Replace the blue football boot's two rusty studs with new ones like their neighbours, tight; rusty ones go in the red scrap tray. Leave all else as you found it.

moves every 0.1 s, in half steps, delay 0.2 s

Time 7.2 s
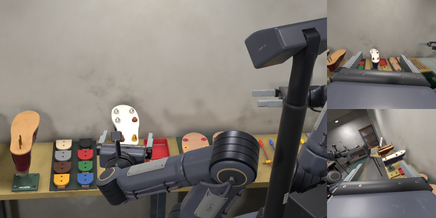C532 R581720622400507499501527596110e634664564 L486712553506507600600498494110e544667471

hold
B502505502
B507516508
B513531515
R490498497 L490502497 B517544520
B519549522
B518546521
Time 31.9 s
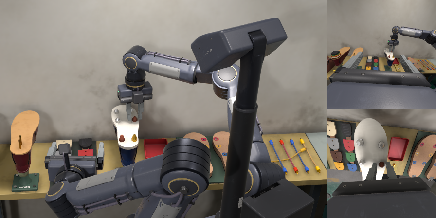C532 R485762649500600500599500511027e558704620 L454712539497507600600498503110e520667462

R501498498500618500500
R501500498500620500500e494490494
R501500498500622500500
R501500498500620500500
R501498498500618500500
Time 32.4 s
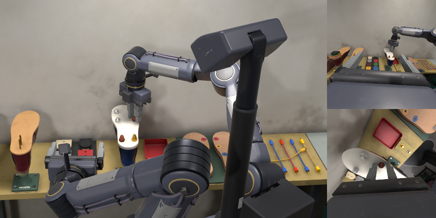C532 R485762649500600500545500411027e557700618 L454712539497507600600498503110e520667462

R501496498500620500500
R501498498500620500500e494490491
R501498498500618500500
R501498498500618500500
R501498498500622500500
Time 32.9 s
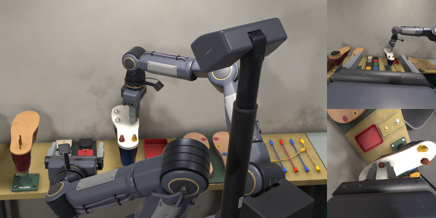C532 R485762649500600500452500412027e555697615 L454712539497507600600498503110e520667462

R501498498500620500500
R503498499500620500500e493490488
R501498498502620501500
R503498499502622501500
R502498497500620500500
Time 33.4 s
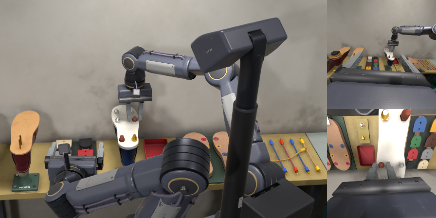C532 R485762649500600500400500502027e552693611 L454712539497507600600498503110e520667462

R501498498500620500500e490494489
R501498498500622500500
R501500498500622500500
R501498498500614500473
R501498498502570501500
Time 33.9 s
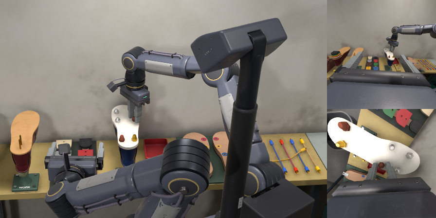C532 R485762649500600500466500594027e549690607 L454712539497507600600498503110e520667462

R501498498502526501500
hold
hold
hold
R501498498500490500500
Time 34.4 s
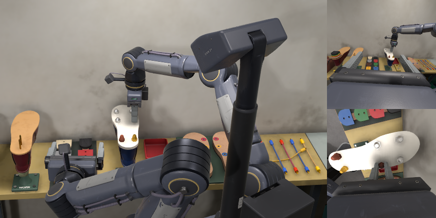C532 R485762649500600500498500600015e548689605 L454712539497507600600498503110e520667462

R501496498500450500500
R501496498500408500500
R501494498500388500500
R503494499500384500500e514514519
R503492499500382500500
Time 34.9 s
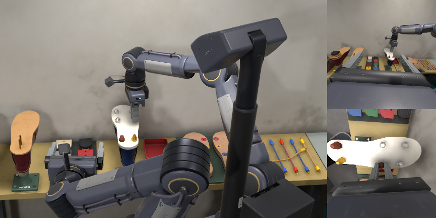C532 R485762649500600500454500589015e550690607 L454712539497507600600498503110e520667462

R501490498500380500500
R501490498500378500500
R501490498500378500500
R501490498500380500500e510514518
R501490498500380500500e511516519
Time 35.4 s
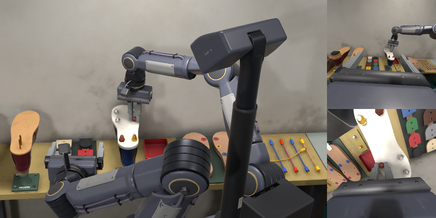C532 R485762649500600500400500501015e553693611 L454712539497507600600498503110e520667462

R501490498499380502500
R500490500500380500500
R500492500500380500500
R501492498502378501500
R501492498502382501500e508516513
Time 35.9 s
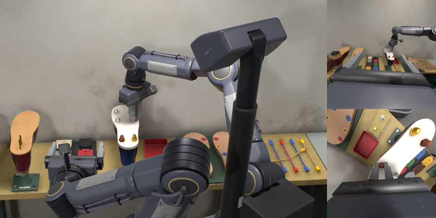C532 R485762649501600500453500412015e555697615 L454712539497507600600498503110e520667462

R501492498500378500500
R501492498500380500500
R499492497500380500500
R499492497500380500500
R499492497499380502500e504518512
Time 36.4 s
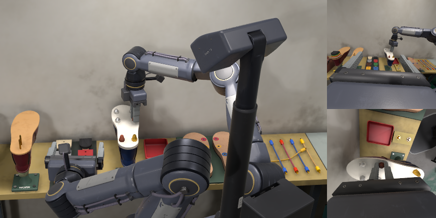C532 R485762649500600500556500417015e557701618 L454712539497507600600498503110e520667462

R501492498499380502500e506518513
R501492498500380500500e502516511
R501492498500380500500e502514508
R501492498500380500500e503514507
R501492498500380500500e500514507
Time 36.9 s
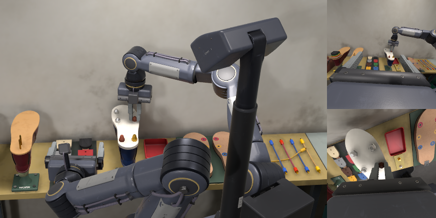C532 R485762649500600500599500511015e558705621 L454712539497507600600498503110e520667462

R501492498500388500500e500514507
R501492498500430500500
R501492498500472500500
hold
hold
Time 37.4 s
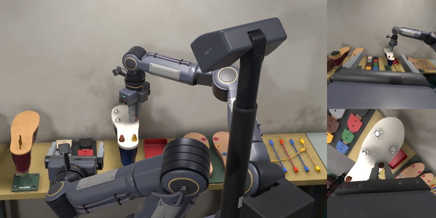C532 R485762649500600500556500583015e558708623 L454712539497507600600498503110e520667462

R501492498500500500512
hold
hold
hold
R502502497500508500500
R502502497500546500500
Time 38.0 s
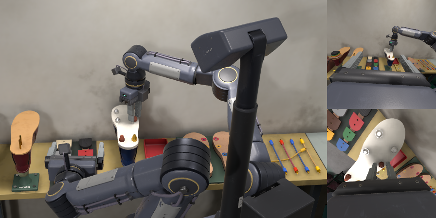C532 R485761649500600500556500583027e558708622 L454712539497507600600498503110e520667462

R503502499500588500500
R501500498500610500500
R501500498500614500500e497490493
R501500498500614500500
R501502498500614500500
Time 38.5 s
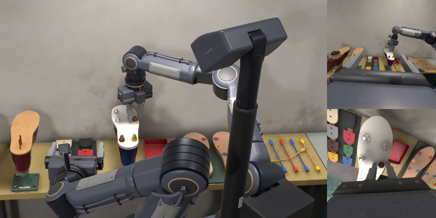C532 R485761649500600500594500533027e558705621 L454712539497507600600498503110e520667462

R501500498500616500500
R501498498500614500500e496490492
R501498498500616500500
R501498498500616500500
R501498498500614500500
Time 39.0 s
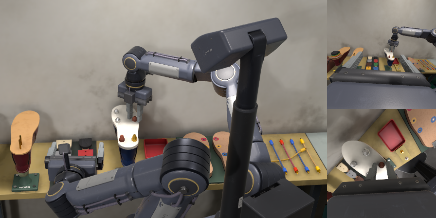C532 R485762649500600500569500427027e557701619 L454712539497507600600498503110e520667462

R501498498500616500500e494488491
R501498498500614500500
R501498498500616500500
R502498497500618500500
R504498498500614500500e494490491
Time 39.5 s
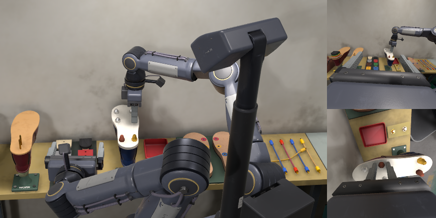C532 R485762649500600500471500404027e555697615 L454712539497507600600498503110e520667462

R503498499500616500500
R500498500500612500500
R499498497500614500500
R501498498500606500473
R501498498500570500500
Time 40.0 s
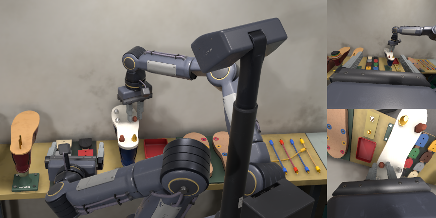C532 R485762649500600500406500466027e553694612 L454712539497507600600498503110e520667462

R503498499
hold
R501498498502500501500
hold
R501498498500492500500
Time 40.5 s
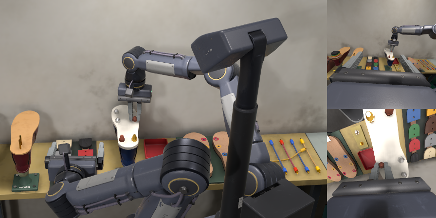C532 R485762649500600500400500507015e552693611 L454712539497507600600498503110e520667462

R501498498500452500500e507512512
R501496498500412500500
R501496498499390502500
R501494498499386502500
R501492498500384500500
